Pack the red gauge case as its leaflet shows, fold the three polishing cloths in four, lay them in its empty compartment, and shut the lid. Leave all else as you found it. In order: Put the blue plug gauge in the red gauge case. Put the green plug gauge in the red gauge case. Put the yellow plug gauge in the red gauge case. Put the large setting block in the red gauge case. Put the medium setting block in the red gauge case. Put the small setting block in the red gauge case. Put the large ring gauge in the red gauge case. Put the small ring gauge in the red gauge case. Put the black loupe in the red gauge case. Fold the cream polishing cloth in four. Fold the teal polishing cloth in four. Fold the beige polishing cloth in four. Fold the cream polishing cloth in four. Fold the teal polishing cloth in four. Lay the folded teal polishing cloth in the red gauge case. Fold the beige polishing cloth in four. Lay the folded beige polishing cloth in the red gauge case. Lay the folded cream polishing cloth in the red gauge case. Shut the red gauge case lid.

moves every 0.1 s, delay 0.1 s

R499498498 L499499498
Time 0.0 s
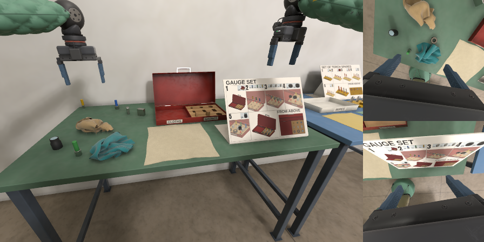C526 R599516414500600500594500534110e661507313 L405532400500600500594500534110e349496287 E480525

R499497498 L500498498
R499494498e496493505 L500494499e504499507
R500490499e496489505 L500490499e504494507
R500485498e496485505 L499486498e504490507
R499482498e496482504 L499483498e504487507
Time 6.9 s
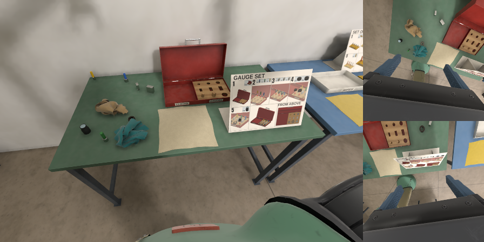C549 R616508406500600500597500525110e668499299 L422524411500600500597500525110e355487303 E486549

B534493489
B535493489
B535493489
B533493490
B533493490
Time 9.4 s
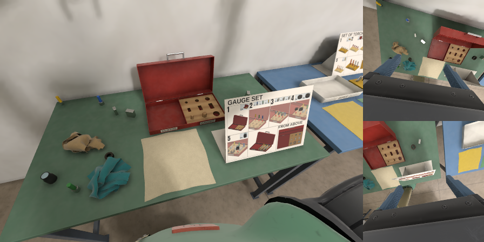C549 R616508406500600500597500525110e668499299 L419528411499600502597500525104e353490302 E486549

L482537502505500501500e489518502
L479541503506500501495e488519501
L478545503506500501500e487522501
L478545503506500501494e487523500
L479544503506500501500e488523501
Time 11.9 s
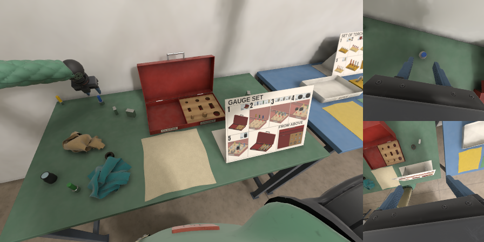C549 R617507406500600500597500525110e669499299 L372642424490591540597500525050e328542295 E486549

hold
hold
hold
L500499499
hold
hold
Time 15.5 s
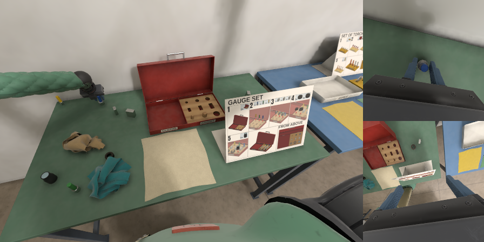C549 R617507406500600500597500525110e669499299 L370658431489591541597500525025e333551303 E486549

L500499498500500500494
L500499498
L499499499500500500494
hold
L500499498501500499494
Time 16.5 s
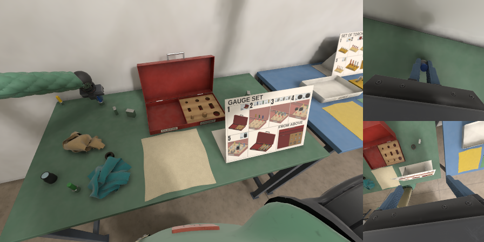C549 R617507406500600500597500525110e669499299 L370658431490591541597500525015e333551303 E486549

hold
L500494498
L500488497
L501479496e502491502
L501472494
L504466492
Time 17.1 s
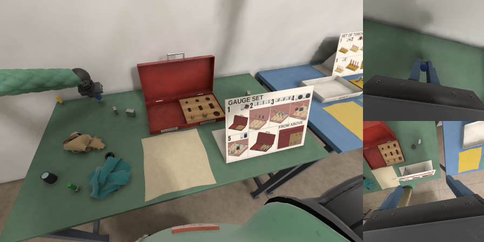C549 R617508406500600500597500525110e669499299 L371651430490590541597500524015e331547300 E486549

L506465491
L513469489e501488500
L520474486e503486502
L531483482
L538489480
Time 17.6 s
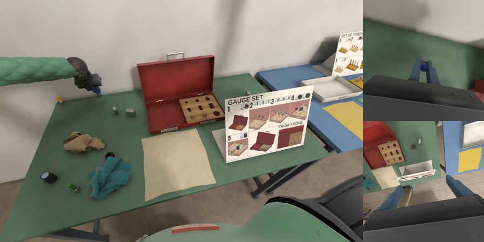C549 R617507406500600500597500525110e669499299 L380636424490590542597500525015e329538297 E486549

L543494478
L544494478e511497514
L544495477e512496515
L544495477e513497516
L544496477e514499517
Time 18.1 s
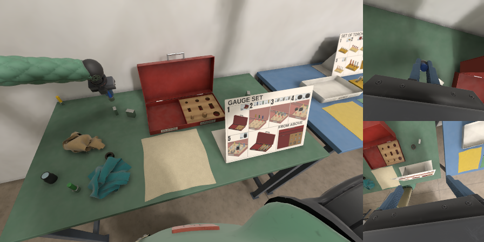C549 R617508406500600500597500525110e669499299 L404634413490590542597500525015e333536301 E486549

L545495477e515500518
L545495479e517500520
L545496481e521499523
L545497487
L546497494
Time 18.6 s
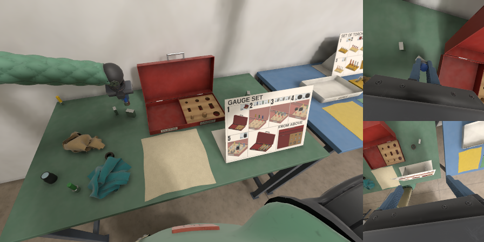C549 R617507406500600500597500525110e669499299 L429632403490590541597500525015e341534310 E486549

L546498502e532504532
L546499507e537503534
L547499510e538505533
L547499511e541508533
L547499512e543508532
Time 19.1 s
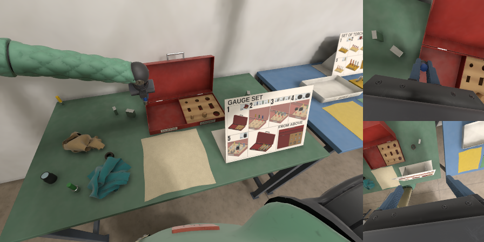C549 R616508406500600500597500525110e668499299 L454633407490591541597500525015e358535326 E486549

L547499512e544508530
L548500512e544510528
L547499512e545508526
L546499512e545510524
L548498512e547511523
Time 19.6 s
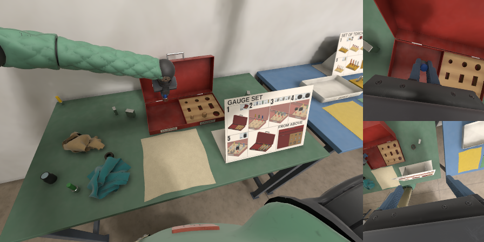C549 R616507406500600500597500525110e668499299 L480634414490591541597500525015e380537339 E486549

L547499511e547513521
L548499511e551510520
L547500512e551513518
L547498512e549513515
L547498511e552514514
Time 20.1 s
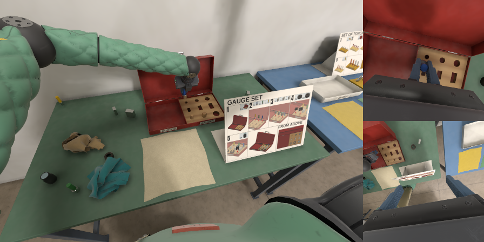C549 R616507406500600500597500525110e668499299 L506635422490591541597500525015e403541348 E486549

L546499512e553514512
L543501512e552516510
L541503513e551518508
L536506515e546520505
L530508516e544523504
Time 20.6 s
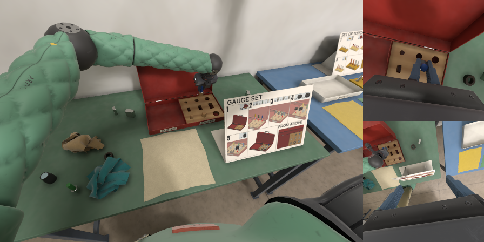C549 R615507405500600500597500525110e667498299 L529637429489591541597500525015e426546352 E486549

L522510515e537522502
L515510514e533519501
L509507510e525517500
L505504505
L502500501
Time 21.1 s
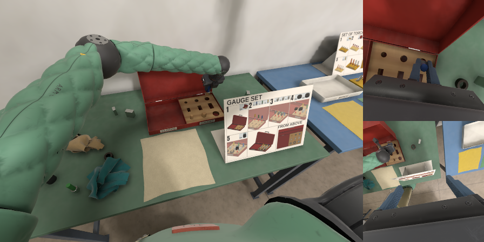C549 R615507405500600500597500525110e667498299 L537642436490591541597500525015e437553352 E486549

hold
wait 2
L499498499
L499499499
L499500499
L499502499
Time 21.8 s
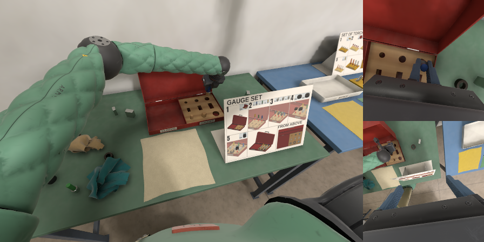C549 R615507405500600500597500525110e667498299 L537643437490591541597500524015e438553352 E486549

L500505499
L500508499
L499511499
L499511499
L499509499
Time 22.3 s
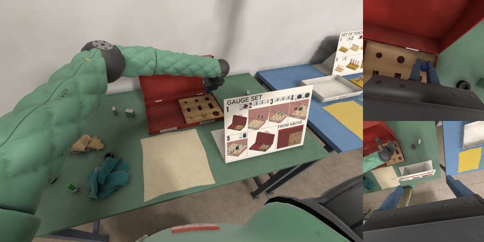C549 R615507405500600500597500525110e667498299 L537648437490591541597500524015e439557352 E486549

L499506499
L499504498
L499501498
hold
hold
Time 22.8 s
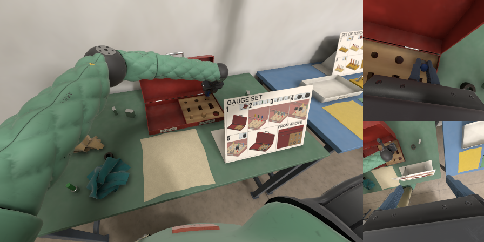C549 R615507405500600500597500525110e667498299 L537651437490591541597500524015e439559352 E486549

hold
hold
hold
L500497498
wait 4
L499499499
L499500499
L499501498e513507500
L499502498
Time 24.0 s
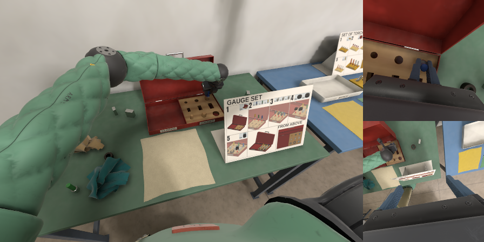C549 R615507405500600500597500525110e667498299 L538652437490591541597500525015e440559352 E486549

L499502498
L499501498
L500500499
hold
hold
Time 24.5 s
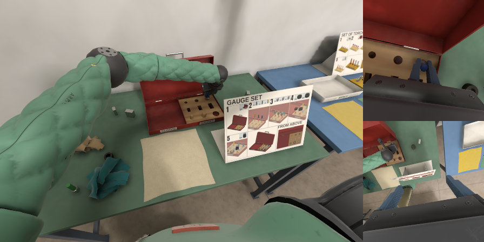C549 R615507405500600500597500525110e667498299 L538654437490591541597500525015e440560352 E486549

L499497498
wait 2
L499499499
L499501499
L499503498
L499503498
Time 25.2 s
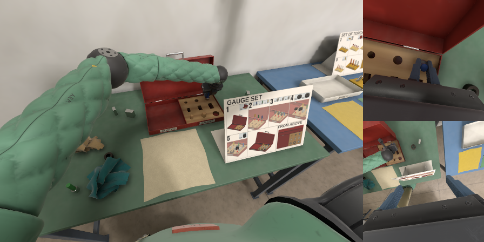C549 R615507405500600500597500525110e667498299 L537655437490591541597500524015e440561352 E486549

L499502498
L499501498
hold
hold
L499500499500500500521
hold
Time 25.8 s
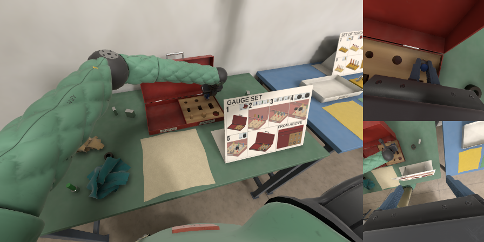C549 R615507405500600500597500525110e667498299 L537657437490590541597500524015e440562352 E486549

hold
hold
hold
L500497498
hold
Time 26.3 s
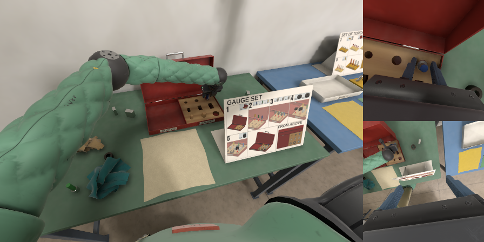C549 R615507405500600500597500525110e667498299 L537657437490591541597500524036e441562352 E486549

hold
hold
hold
L499494497
L499488496
L500480494e505494500
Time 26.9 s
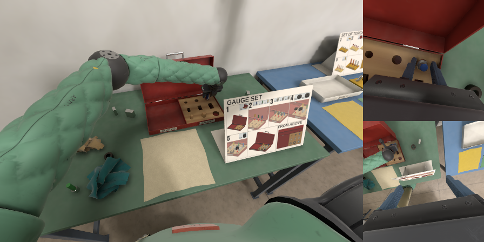C549 R615507405500600500597500525110e667498299 L537656437490590541597500524036e440561352 E486549

L501473491e505490501
L498469487e500486501
L493469484
L485472480
L476478475
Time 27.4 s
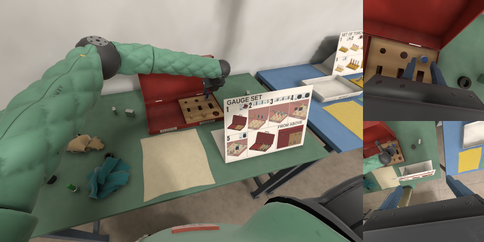C549 R615507405500600500597500525110e667498299 L536642431490590542597500524036e432550352 E486549

L468485473e471487498
L463488470
L461490468
L461491468e462493493
L460491467e464491492
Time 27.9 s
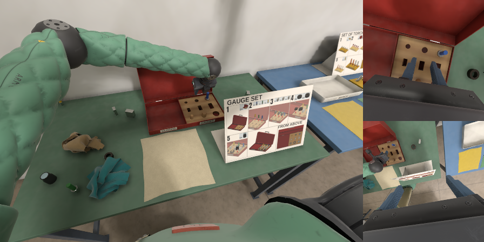C549 R615507405500600500597500525110e667498299 L519635415490590542597499524036e409541349 E486549

L461492468e466491491
L460493467498500500500e463494489
L461495467497500500500e463497488
L461498466497500500500e463501487
L461500466496499499500e464501486
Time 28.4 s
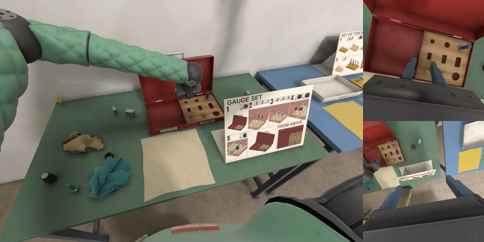C549 R616507406500600500597500525110e667498299 L498631399490591540597500524036e387535342 E486549

L460502465495499499500e463500484
L462502465495500499500e464502483
L462502465495500499500e466502482
L462502465495500499503e465501480
L462502465495500499500e464503478
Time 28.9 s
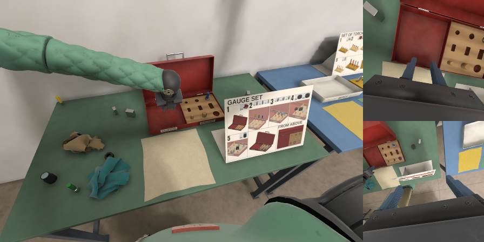C549 R616507406500600500597500525110e668499299 L478633380492594532597500524036e366534331 E486549

L462502465495500499500e466504477
L461502465495500499500e466502475
L461502465495500499500e466502473
L462502465496500499500e466503471
L463502465496500500500e469503471
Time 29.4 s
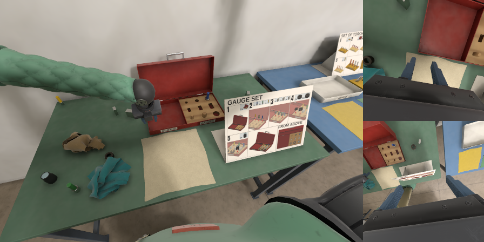C549 R616507406500600500597500525110e668499299 L457635362495597524597499524039e345534315 E486549

L463502466495500500500e469504469
L462501466495499499503e468503465
L462502465495500499500e469503463
L461502464495500499500e470503460
L462502465495500499500e471504458
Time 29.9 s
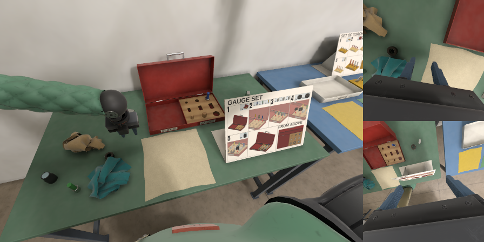C549 R616508406500600500597500525110e669499300 L437636344496599516597500524042e327535294 E486549

L462501465495500499500e472504455
L461501465495500499500e472505451
L462502465495500499500e476506451
L462502465496499499500e478507448
L462502465496500499500e480509445
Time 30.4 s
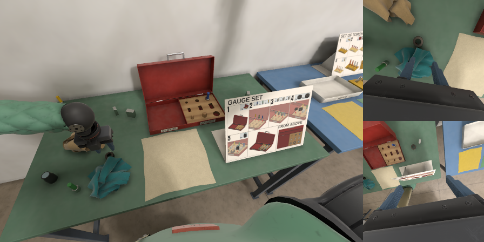C549 R617507406500600500597500525110e669499300 L418637326499600507597500524042e312538265 E486549

L462503465495500499500e479522438
L464504466496500500500
L465507468497500500500
L469509471498500500500
L475511474
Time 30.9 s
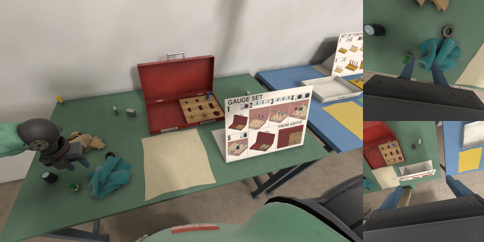C549 R617507407500600500597500525110e669499301 L398640309500600501597500524042e304548231 E486549

L480510479499500500500e497516465
L486507486
L490505490
L495502495
hold
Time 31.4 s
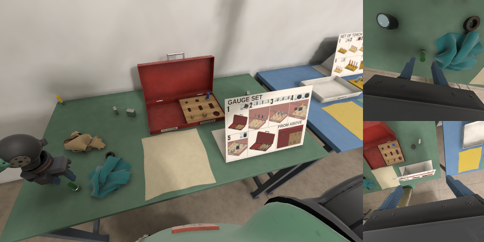C549 R617507407500600500597500525110e669499301 L390645301500600500597500524042e303553217 E486549

hold
hold
hold
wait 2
L500500500
hold
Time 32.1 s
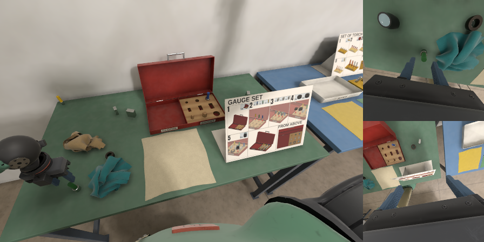C549 R617507407500600500597500525110e669499301 L390645301500600500597500524042e303553217 E486549

hold
hold
hold
L500502498
L500505498
L500509498
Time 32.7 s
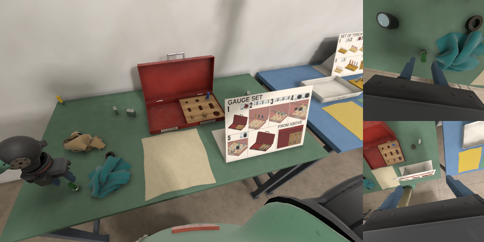C549 R617507407500600500597500525110e669499301 L390646301500600500597500524042e303553218 E486549

L500512499500500500496
L500516499
L499519498501500500494
L499518498
L500515498
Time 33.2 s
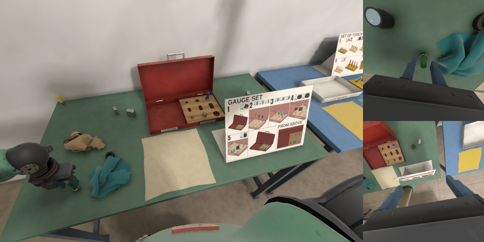C549 R617507407500600500597500525110e669499301 L390655300500600500597500524036e303555221 E486549

L500510498
L500506499
L500503499
hold
hold
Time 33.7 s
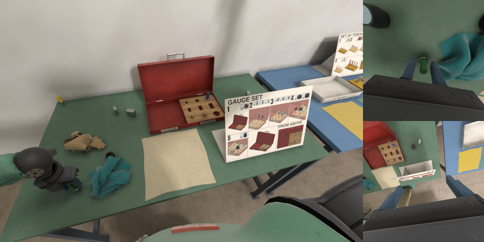C549 R617507407500600500597500525110e669499301 L391659300500600500597500524036e303556222 E486549

hold
L499499499500499500494
hold
L500499499500500500500
L500499499500500500494
hold
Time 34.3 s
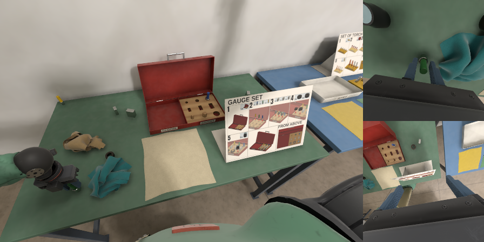C549 R617507407500600500597500525110e669499301 L391659300500600500597500525024e303556223 E486549

L499499499500500500494
hold
L499499499500500500494
hold
L500499499501500500495
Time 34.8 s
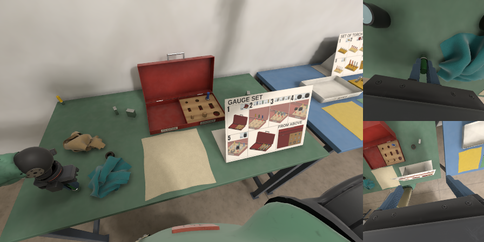C549 R617507407500600500597500525110e669499301 L390659300500600500597500525015e303556223 E486549

hold
L500499498500500500495
L500499498500500500504
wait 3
L499499499
hold
hold
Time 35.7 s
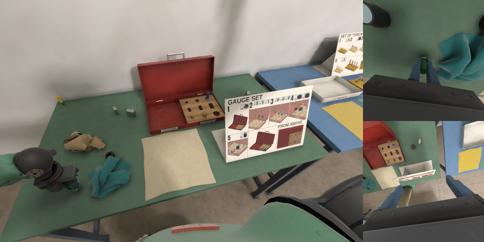C549 R617507407500600500597500525110e669499301 L390659300500600500597500525015e303556222 E486549

hold
L499495500
L499489502
L498481504
L497474506
L497467508
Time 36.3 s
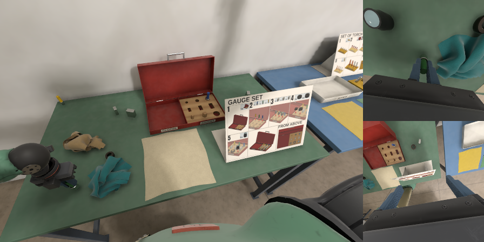C549 R617507407500600500597500525110e669499301 L390652302500600501597500525015e303555220 E486549

L499465511
L504470515
L511476521
L520483527e504488550
L528489531e507488562
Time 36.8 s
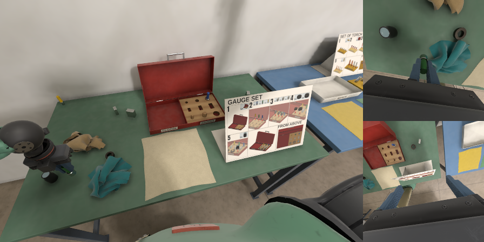C549 R617507407500600500597500525110e669499301 L394638313500600500597500525015e304550231 E486549

L532494533e511492566
L535495535e514492568
L534495534500500499500e517492564
L535495535
L534496534
